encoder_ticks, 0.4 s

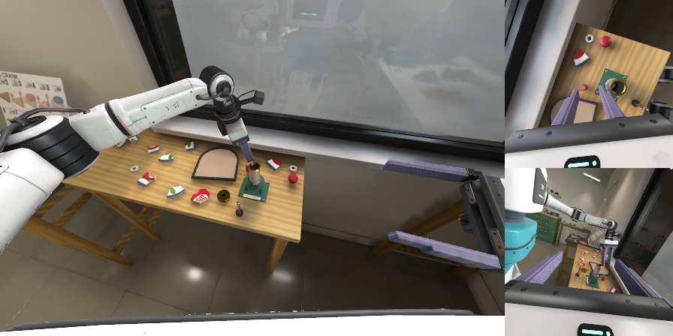R joints -24 31 48 123 -50 89 -70, 299 -264 1065, 34 94 -7, 93 -33 19, 128. L joints 82 15 -81 72 -98 78 -20, 575 4 921, 15 -25 -96, -96 -25 -9, 48. Torso joints 361. Base. Camera 148 -2 1327, 66 -2 -75, -2 -100 0
1779,2405,2597,3450,1482,3060,1246,128,2985,2224,1127,2872,927,2930,1819,48,361,0,0,2048

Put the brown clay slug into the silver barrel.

1779,2405,2597,3450,1483,3060,1245,128,2875,2269,1144,2861,873,2755,1949,48,361,0,0,2048
